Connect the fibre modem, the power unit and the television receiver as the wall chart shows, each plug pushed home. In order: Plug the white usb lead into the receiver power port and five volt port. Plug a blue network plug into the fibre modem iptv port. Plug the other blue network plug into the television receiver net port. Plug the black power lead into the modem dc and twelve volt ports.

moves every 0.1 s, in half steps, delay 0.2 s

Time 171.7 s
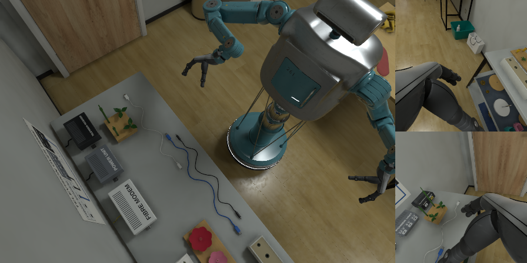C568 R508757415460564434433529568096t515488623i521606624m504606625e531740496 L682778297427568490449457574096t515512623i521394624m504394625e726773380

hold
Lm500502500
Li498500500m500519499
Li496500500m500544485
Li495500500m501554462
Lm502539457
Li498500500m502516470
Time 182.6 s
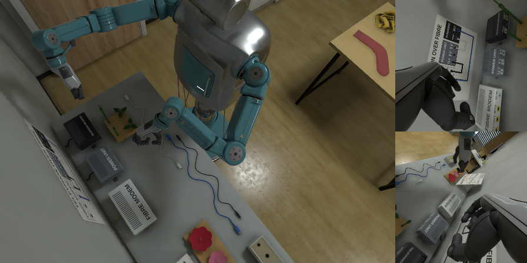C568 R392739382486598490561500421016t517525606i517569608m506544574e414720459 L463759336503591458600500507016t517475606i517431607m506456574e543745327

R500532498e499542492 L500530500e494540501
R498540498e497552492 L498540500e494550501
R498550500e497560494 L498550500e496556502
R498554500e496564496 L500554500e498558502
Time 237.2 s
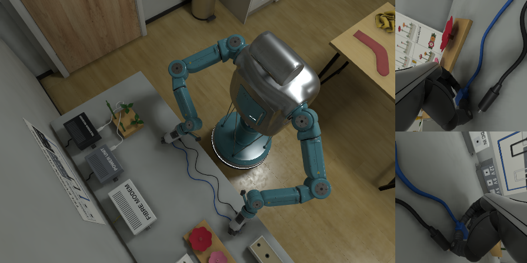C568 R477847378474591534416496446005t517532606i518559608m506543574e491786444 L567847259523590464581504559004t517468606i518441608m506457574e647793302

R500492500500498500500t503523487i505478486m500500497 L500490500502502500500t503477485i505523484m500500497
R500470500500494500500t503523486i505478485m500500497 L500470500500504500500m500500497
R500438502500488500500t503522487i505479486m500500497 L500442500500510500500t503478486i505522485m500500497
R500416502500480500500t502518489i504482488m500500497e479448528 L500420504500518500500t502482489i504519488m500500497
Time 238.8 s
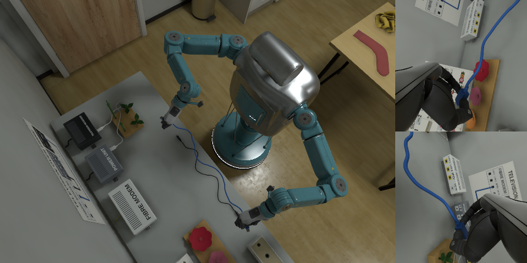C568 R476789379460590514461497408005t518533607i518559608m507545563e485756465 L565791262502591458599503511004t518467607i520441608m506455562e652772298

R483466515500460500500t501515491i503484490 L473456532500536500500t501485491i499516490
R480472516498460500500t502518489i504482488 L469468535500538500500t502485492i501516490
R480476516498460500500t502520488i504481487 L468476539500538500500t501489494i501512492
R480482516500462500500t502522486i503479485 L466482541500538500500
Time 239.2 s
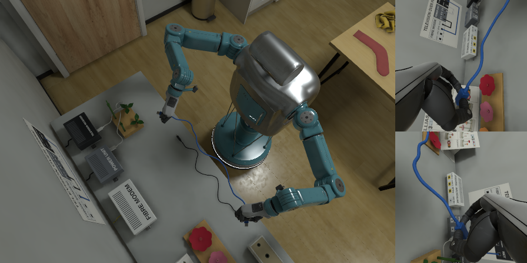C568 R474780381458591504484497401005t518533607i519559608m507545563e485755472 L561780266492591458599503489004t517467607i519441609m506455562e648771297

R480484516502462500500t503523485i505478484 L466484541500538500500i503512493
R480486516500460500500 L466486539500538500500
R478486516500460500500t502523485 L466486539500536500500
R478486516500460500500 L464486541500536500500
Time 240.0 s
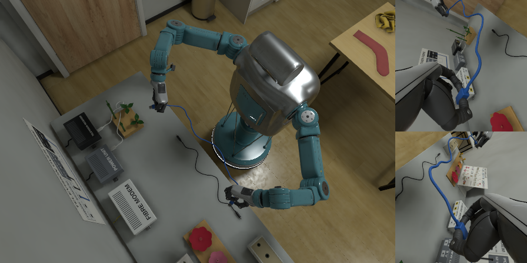C568 R466773387463591480540496408005t518533607i518559608m507545563e485758481 L546773283472591468579503439004t518467606i521441609m506455562e631771296

R487492509500474500500t500518489i504482488m500500499 L478490526500526500500
R494496503t500513492i503486491m500500498
Rt499510494i502489493m500500499
L500500500
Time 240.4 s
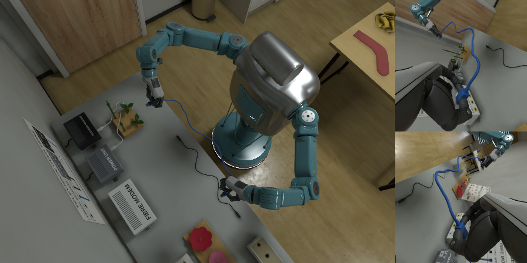C568 R462771389469591471561496421005t518533607i518559608m507545563e485759478 L539770291465591476562503422004t518467606i521441609m506455562e621769296

Rm500500501
hold
Lt502490495
hold
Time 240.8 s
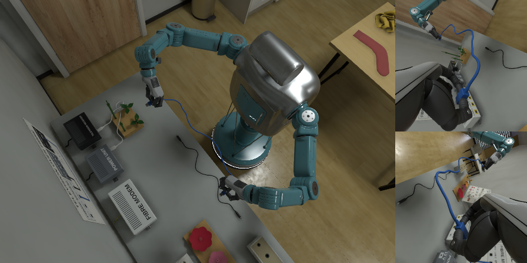C568 R462771390469591471561496421005t518533607i518559608m507545562e485759478 L539770291465591476561503421004t518467606i521441609m506455562e621769296

hold
hold
hold
hold
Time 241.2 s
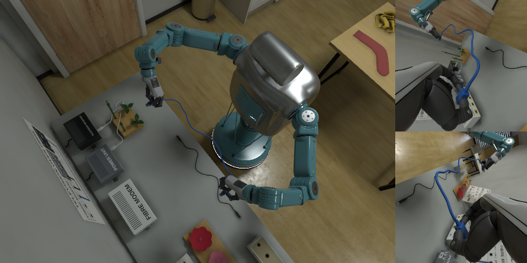C568 R462771390469591471561496421005t518533607i518559608m507545562e485759478 L539770291465591476561503421004t518467607i521441609m506455562e621769296

hold
B503497500
B509491500
B517483500
B525475500
B532468501
B537463501
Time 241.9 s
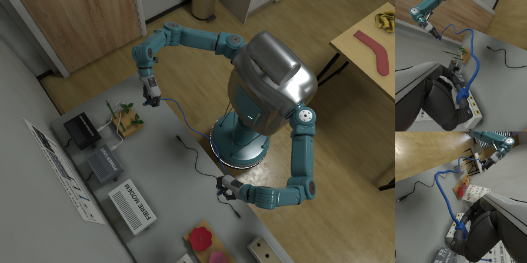C568 R457770390469591471561496421005t518533607i518559608m507545562e480759478 L534770292464590476562504421004t518467607i521441609m506455562e616769297

B541458501
B544455501
B546454501
B546454500
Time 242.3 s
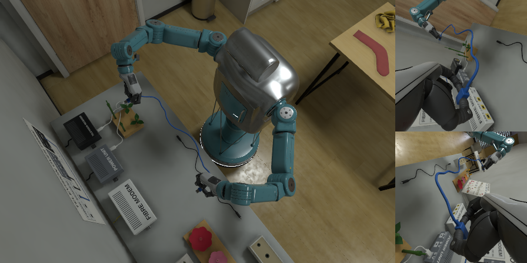C568 R435770393469591471562496421005t518533607i518559608m507545562e458759481 L512770295465590476562504421004t518467607i521441609m506455562e594769300

B544455500
Lt503490494i500512492 B542458501
B538462501
B532467501
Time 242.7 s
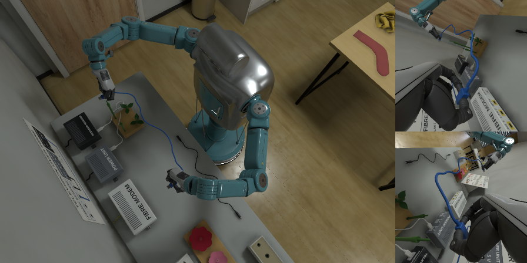C568 R407771397469591471562496421005t518533607i518559608m507545562e430759485 L484770299465591476562503421004t518467607i521441609m506455562e566769305

B526473500
B519481500
Lt501489495i496513492 B511489500
hold
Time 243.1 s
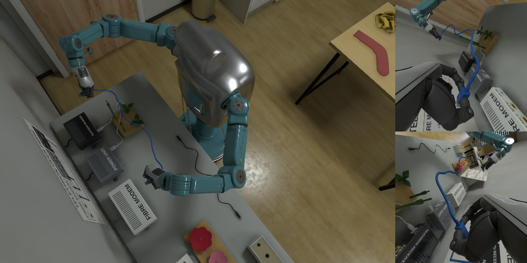C568 R386771400469591471562496422005t518533607i518559608m507545562e409759488 L463770302465591476562503422004t520467607i524441609m506455562e546769308

hold
Li502511493
hold
hold
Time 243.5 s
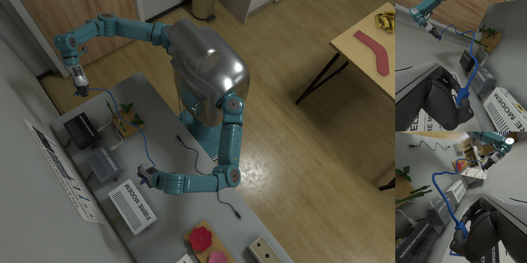C568 R382770401469591471562496422005t518533607i518559608m507545562e405759489 L460770303465591476562503422004t520468607i518441608m506455562e542769308

hold
hold
hold
hold
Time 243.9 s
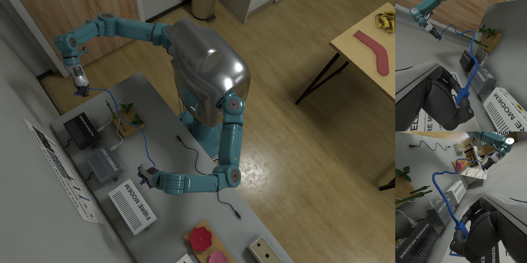C568 R382771400469591471562496422005t518533607i518559608m507545562e405759489 L460770303465591476562503422004t520468607i518441608m506455562e542769308

hold
hold
hold
hold
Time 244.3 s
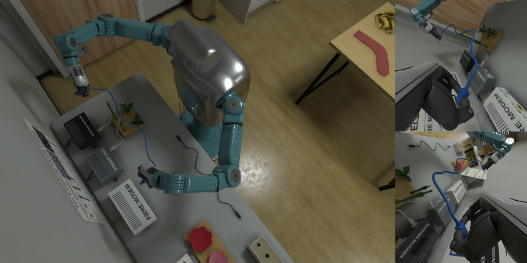C568 R382771401469591471562496422005t518533607i518559608m507545562e405759489 L460770303465591476562503422004t520467607i518441608m506455562e542769308

hold
hold
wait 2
Lt499489495
hold
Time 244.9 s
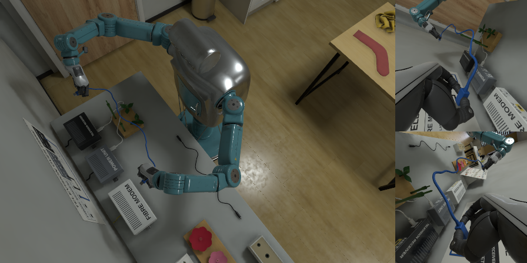C568 R382771401469591471562496422005t518533607i518559608m507545562e405759489 L460770303465591476562503422004t520467607i518442608m506455562e542769308

R500506500t499510495i503488493 L500506500
R502528504 L496528500500506498500
R501554506502498500500 L494552499499510494500
R501572508 L492574501499514492500
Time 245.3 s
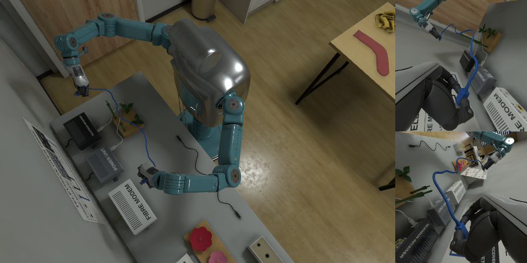C568 R382771400469591471562496422005t517533607i519559608m507545562e405759489 L460770303465591476562503422004t519467607i518441608m506455562e542770308

R503582508502496500500 L490582501499514492500
R503584510504496500500 L492584501499514492500
R503584510t501512494i499487492 L492584501499514494500
R499582506502498500500t502514492i500485490e505526516 L494582499499510494500
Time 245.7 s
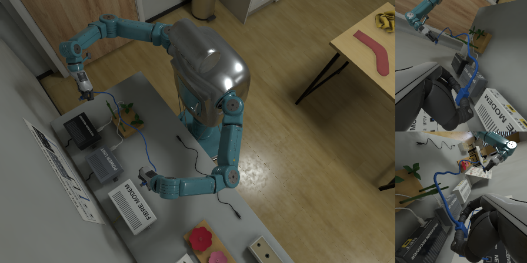C568 R383784402469591472563497422004t516533606i522559608m507545562e405766493 L458784303467592479555500416004t519467607i518441608m506455562e542775309

R500582502t501510495i500488493e505524512 L494580499498506496500
R498578500 L494578497
R498576500i503488492 L496576498
R498566500t502510494 L498568498
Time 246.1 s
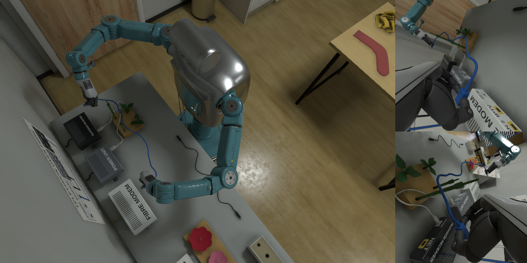C568 R383802403470591473564498423004t516533607i518559608m507545562e406772496 L457801303470593480549497413004t519467607i518441608m506455562e541782310

R498554500 L498554498
R498530498 L500530500
hold
R500500500
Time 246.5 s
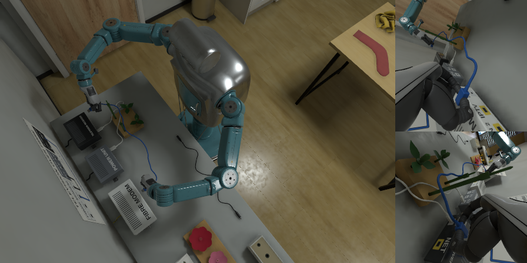C568 R383816403470591473564498423004t517533606i521559608m507545562e407777497 L456815303470593480548497412004t519467607i518441608m506455562e543788311

hold
hold
Lt499489494i503512493
hold
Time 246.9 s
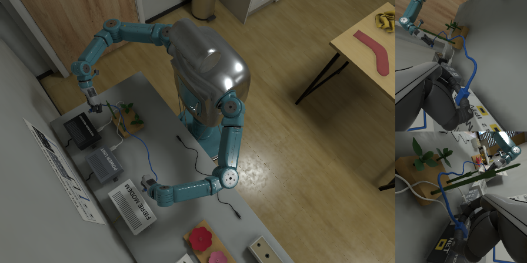C568 R382817403470591473564498423004t517533606i521559608m507545562e407778497 L457817303469593480548497412004t519468607i518441608m506455562e544789312

hold
hold
hold
hold
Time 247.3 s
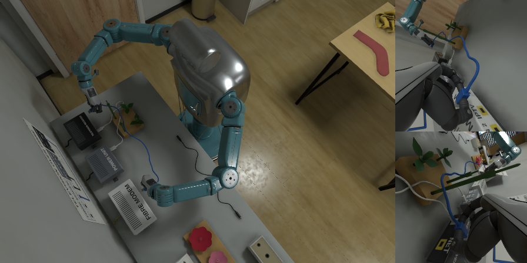C568 R382817403470591473564498423004t517533606i521559608m507545562e407778497 L457817303470593480548497412004t518467607i523442608m506455562e544789312

hold
hold
hold
Rt502510495i499489493
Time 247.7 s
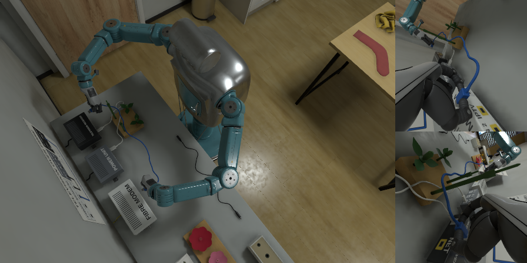C568 R382817403470591473564498423004t517533606i521559608m507545562e407778497 L457817303470593480548497412003t517467607i523442608m506455562e544788312

hold
hold
Lt502489494
hold
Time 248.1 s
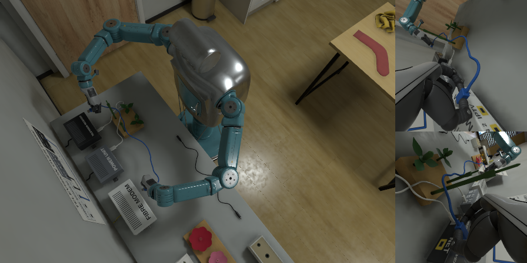C568 R382817403470591473564498423005t518533607i518559608m507545562e407778497 L457817303470593480548497412003t517467607i523442608m506455562e544788312

hold
hold
hold
hold
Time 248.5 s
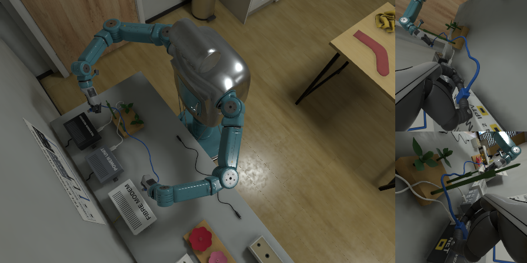C568 R382817403470591473564498423005t518533607i518559608m507545562e407778497 L457817303470593480548497412003t518467607i523442608m506455562e544788312

hold
Lt503489494
hold
hold
hold
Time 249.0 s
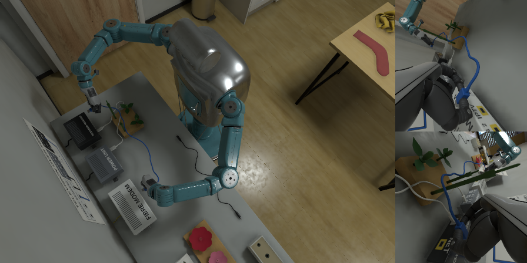C568 R382817403470591473564498423004t518533606i518559607m507545562e407778497 L457817303470593480548497412003t518467607i523442608m506455562e544788312

hold
hold
hold
hold
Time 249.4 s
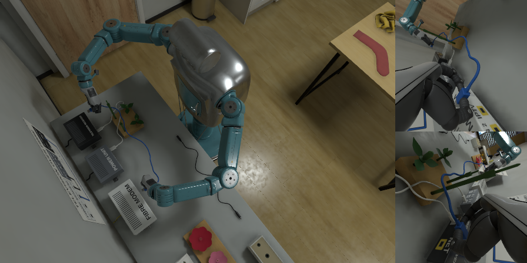C568 R382817403470591473564498423004t518533606i518559608m507545562e407778497 L457817303470593480548497412003t519467607i523442608m506455562e544788312

hold
hold
hold
hold
hold
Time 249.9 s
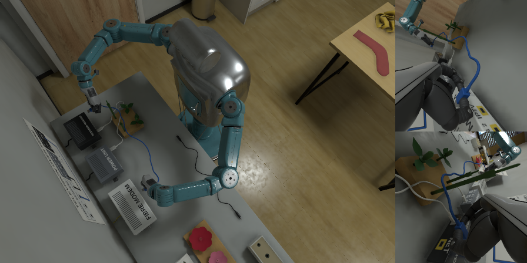C568 R382817403470591473564498423005t518533607i518559608m507545562e407778497 L457817303470593480548497412003t519467607i523442608m506455562e544788312

Lt503489494i497513492
hold
hold
hold
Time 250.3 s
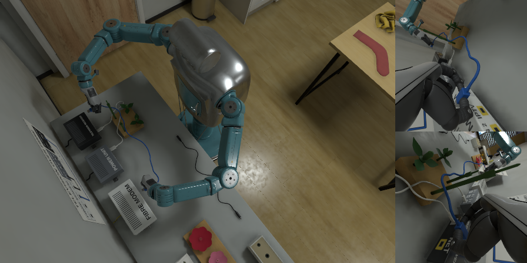C568 R382817403470591473564498423005t518533607i518559608m507545562e407778497 L457817303470593480548497412003t519467606i524442609m506455562e544788312

hold
hold
Rt499511494
hold
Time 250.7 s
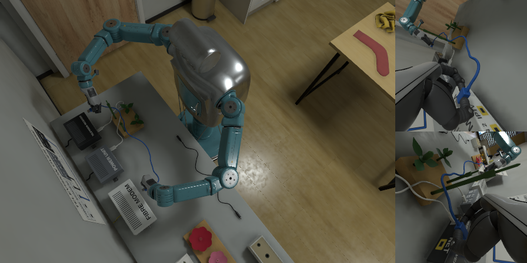C568 R382817403470591473564498423005t519532607i518559608m507545562e407778497 L457817303470593480548497412004t520467607i525442609m506455562e544788312

Lt503489494i496513491
hold
hold
hold
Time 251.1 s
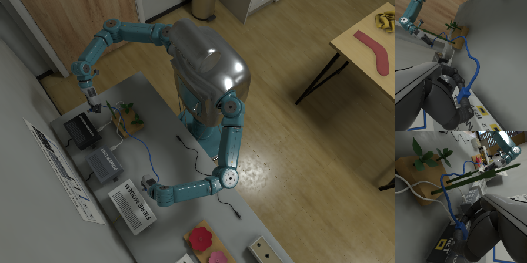C568 R382817403470591473564498423005t518533607i518559608m507545562e407778497 L457817303470593480548497412004t520467607i524442609m506455562e544788312

hold
hold
hold
hold
hold
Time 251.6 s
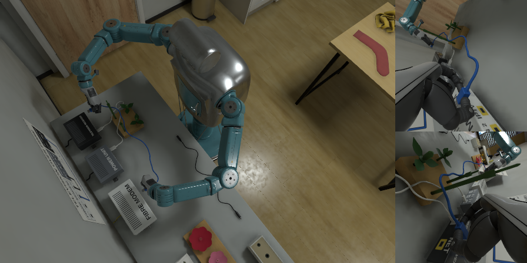C568 R382817403470591473564498423005t518533607i518559608m507545562e407778497 L457817303470593480548497412004t521467607i522441609m506455562e544788312

hold
hold
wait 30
Rt498510494
hold
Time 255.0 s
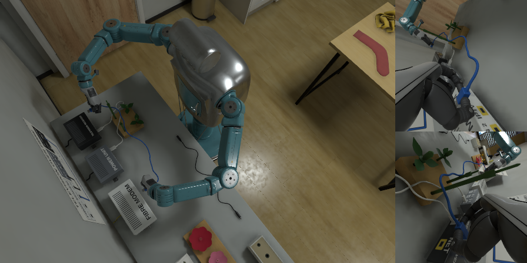C568 R382817403470591473564498423005t518533607i518559608m507545562e407778497 L457817303470593480548497412004t521467607i522441609m506455562e544788312

hold
hold
hold
hold
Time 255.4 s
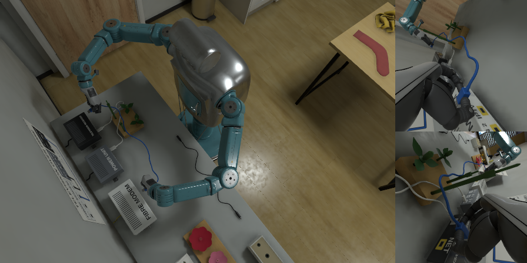C568 R382817403470591473564498423005t516533606i518560608m507545562e407778497 L457817303470593480548497412004t521467607i522441609m506455562e544788312

hold
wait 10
Rt501510495
hold
hold
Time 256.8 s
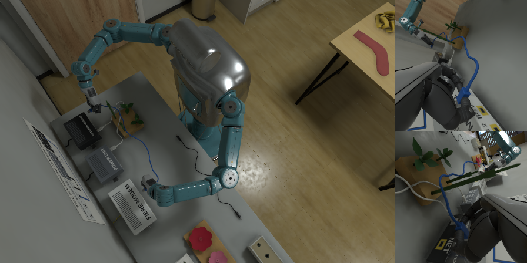C568 R382817403470591473564498423005t516533606i518560608m507545562e407778497 L457817303470593480548497412004t521467607i522441609m506455562e544788312

hold
hold
hold
hold
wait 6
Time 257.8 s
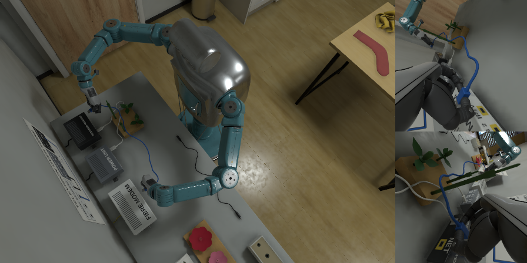C568 R382817403470591473564498423005t516533606i518560608m507545562e407778497 L457817303470593480548497412004t521467607i522441609m506455562e544788312

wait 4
Lt502489495
hold
hold
Lt502488494i499514490
Lt502489495i499513492
Li500512492
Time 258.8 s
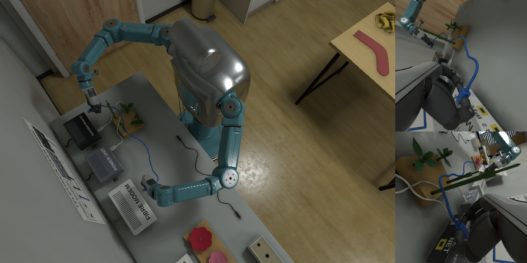C568 R382817403470591473564498423005t516533606i518560608m507545562e407778497 L457817303470593480548497412004t521468607i522442609m506455562e544789312

Lt501489494i502511493
Li501512493
Rt502510495
hold
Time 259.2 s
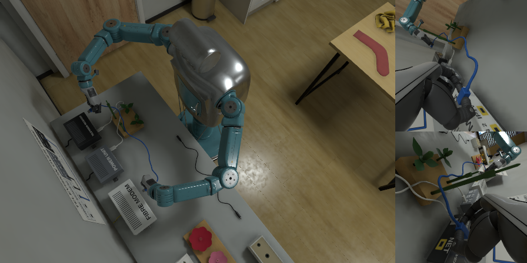C568 R382817403470591473564498423005t516533606i518560608m507545562e407778497 L457817303470593480548497412004t522468607i522442608m506455562e544788312

hold
hold
hold
hold
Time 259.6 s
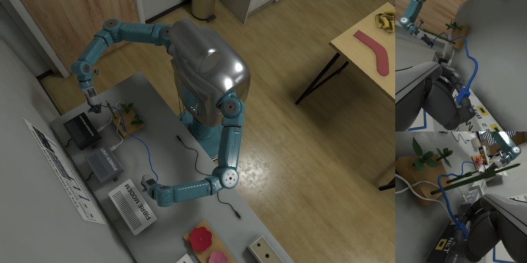C568 R382817403470591473564498423005t517533607i518559608m507545562e407778497 L457817303470593480548497412004t522468607i520442608m506455562e544788312

hold
hold
hold
R500526500502498498500 L498526500504494504500
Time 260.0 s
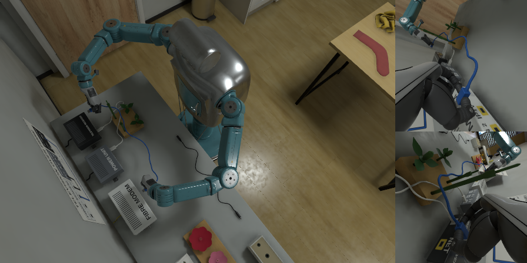C568 R382817403470591473564498423005t517533607i518559608m507545562e407778497 L457817303470593480548497412004t522468607i520441608m506455562e544788312

R500552500 L498554498505488510500e530524505
R500574500504496496500 L500578498507482513500t500488494i501513492
R498576500504496496500e503524488 L498580496507480515500
R492564495e501520484 L492568495505486510500
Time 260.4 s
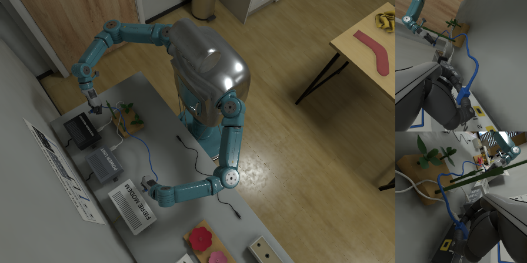C568 R382822403471592473565499424005t517533607i518559608m507545562e408780496 L456822303467592480552500414004t522468607i520442608m506455562e546791312

R489546493 L489546491501492506500t501486493i498515489
R493524493 L491524493t501487493
Lt501489495i498513492
Li502511493
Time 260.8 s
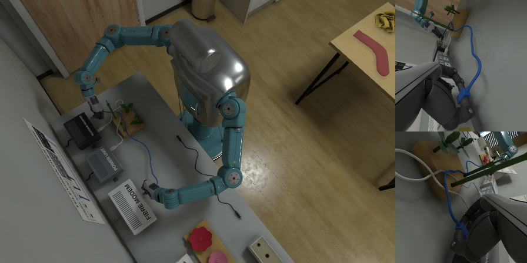C568 R381835402473593475566499425005t517533607i518559608m507545562e408785493 L455836302463591480560507420004t520468607i523442608m506455562e550798315

Li501512493
hold
Li498513491
hold
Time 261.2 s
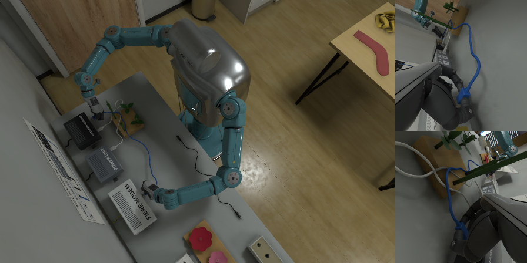C568 R381836402473593475566499425005t517533607i518559608m507545562e408785493 L454837301462590480560507421004t520468607i523442608m506455562e550798315

hold
Lt502488494i501511493
hold
hold
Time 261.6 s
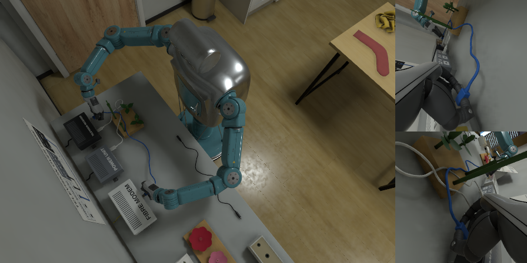C568 R381836402473593475566499425005t517533607i518559608m507545562e408785493 L454837301463590480560507421004t520468608i519442608m506455562e550798315

L500500502501504494500
L500500502499508488500
L502500502497512484500
L502500502498514482500
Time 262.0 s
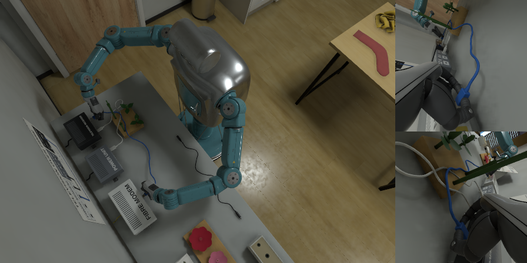C568 R381836402473593475566499425005t517533607i518559608m507545562e408785493 L454837301464591480560506420004t520468607i519442608m506455562e549798315

L502500502500512482500
L500500502499510486500
L500500502499506492500
hold
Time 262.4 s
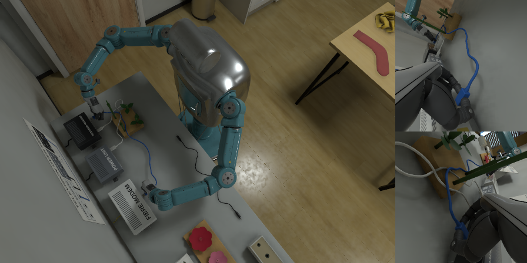C568 R381836402473593475566499425005t517533607i518559608m507545562e408785493 L455837302473595482553499415004t521468607i519442608m506455562e543795314

L500500500500500498500
hold
hold
R496502500498504500500 L498500498502500502500t500488494
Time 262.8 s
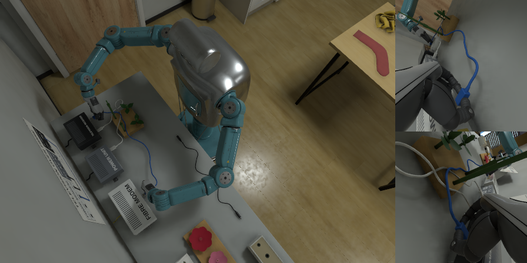C568 R381836402473593475566499425005t517533607i518559608m507545562e408785493 L455837302476595482551496414004t521468607i519442608m506455562e540795314

R494502497496506500500 L494500495504500502500
R492502495496506500500 L492502495
R491500493 L492500495
R491500493500498500500 L495500493500504502500
